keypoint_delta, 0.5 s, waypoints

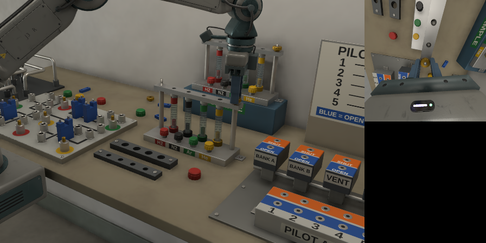R 144 349 959, 0 100 0, 29 0 96, 26. Base. Camera 1369, 1 40 92, 100 -3 0

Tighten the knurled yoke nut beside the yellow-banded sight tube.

R500500500494500542507500460 B500500500
